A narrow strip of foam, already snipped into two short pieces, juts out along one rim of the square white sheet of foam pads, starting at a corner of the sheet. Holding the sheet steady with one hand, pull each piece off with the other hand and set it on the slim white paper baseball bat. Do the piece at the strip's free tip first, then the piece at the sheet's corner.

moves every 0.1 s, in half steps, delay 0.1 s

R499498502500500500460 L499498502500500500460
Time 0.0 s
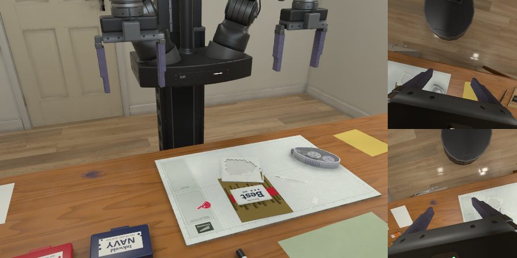C527 R471553410500600500595500531110e447462488 L574554453500600500595500531110e566456532

R511504500498492495460 L494506487496502501460
R528516493493480489460 L484518467489508500460
R537522490491472484500 L478524454485510499500
R542524489490470481460 L475524449484510498460
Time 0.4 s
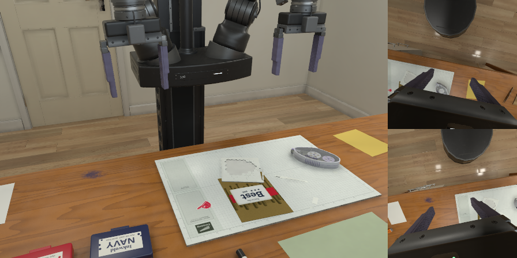C527 R475555408506600497591496541100e446462488 L572556448500600495596502528100e565457531

R541522491490470481460 L475524449483510500460
R541522491490470481460 L477524450483510500460
R541522491490470481460 L477524450483510500460
R541522491490470481460 L475522451483512500460
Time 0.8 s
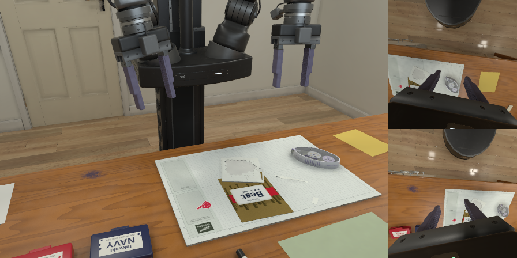C527 R484561406521598493578488561064e444463486 L567562436499599483598504520064e564459525

R541520491490470481460 L475522451481512500460
R541520493489470483465 L475522449481510500461
R541520493489470483500 L475524451483510500500
R541522493490470481500 L477522450483510500500
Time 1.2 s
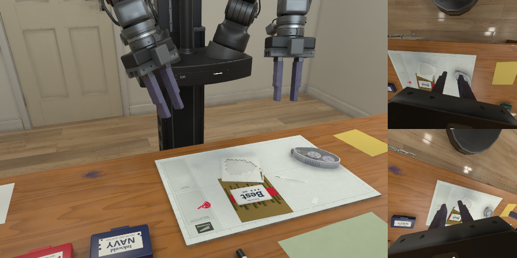C527 R492565404533594492562484577033e442467482 L562567426498596472599506512033e562462520

R539520490490470481500 L477522452483510500500
R541520493490470481500 L475522451483510500500
R541520493490470481500 L475522451483512500500
R540522495490470481500 L477524452483510500500
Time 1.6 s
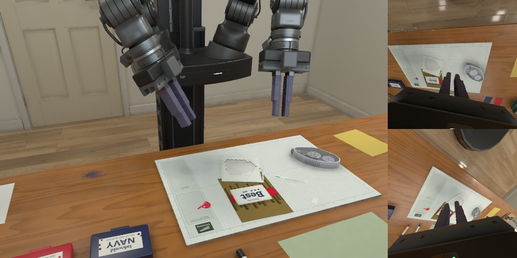C527 R502571401549587495537484591016e440473476 L555573413495591460600507502012e561466514

R540520495490470481500 L475522451483510500500
R540520495489470483500 L477522452483510500500
R540520495489470483500 L477522452483510500500
R540520495490470481500 L478522454483510500500
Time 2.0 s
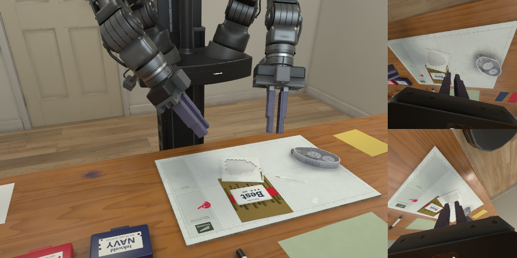C527 R511576400561580502513488598016e438482469 L550579402491586449600506493012e561472507

R540520495490470481500 L479520459483512500500
R540520495490470481500 L480520461483512500500
R535522497491472484500 L485520469487508500500
R529524497491474484500 L490522480
